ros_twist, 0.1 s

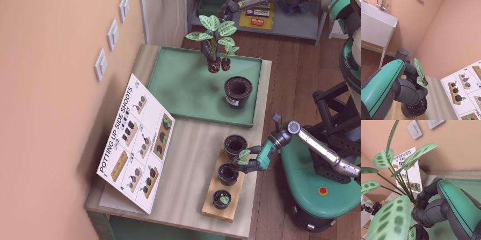R 611 -148 186, -4 93 -37, 100 4 0, 8, tips 16 35 125, 24 58 125, 7 58 126, -10 43 55, -22 42 51. L 607 327 154, 91 -14 -40, -16 -99 -4, 2, tips 15 -36 124, 24 -53 125, 6 -54 125, -10 -42 56, -22 -41 51. Base. Camera 849 1100 1561, -4 -57 -82, -99 12 -3

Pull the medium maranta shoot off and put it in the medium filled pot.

right_twist: {linear: {x: 0.000, y: 0.000, z: 0.000}, angular: {x: 0.00, y: 0.00, z: 0.00}}
right_gripper: {position: 0.000}
right_thumb: {thumb_x: 0.000, thumb_y: 0.000, thumb_z: 0.000}
right_index: {index_x: 0.000, index_y: 0.000, index_z: 0.000}
right_middle: {middle_x: 0.000, middle_y: 0.000, middle_z: 0.000}
right_ring: {ring_x: 0.000, ring_y: 0.000, ring_z: 0.000}
right_little: {little_x: 0.000, little_y: 0.000, little_z: 0.000}
left_twist: {linear: {x: 0.068, y: -0.009, z: -0.043}, angular: {x: -0.08, y: 0.03, z: 0.00}}
left_gripper: {position: 0.000}
left_thumb: {thumb_x: 0.000, thumb_y: 0.000, thumb_z: 0.000}
left_index: {index_x: 0.000, index_y: 0.000, index_z: 0.000}
left_middle: {middle_x: 0.000, middle_y: 0.000, middle_z: 0.000}
left_ring: {ring_x: 0.000, ring_y: 0.000, ring_z: 0.000}
left_little: {little_x: 0.000, little_y: 0.000, little_z: 0.000}
cmd_vel: {linear: {x: 0.000, y: 0.000}, angular: {z: 0.00}}
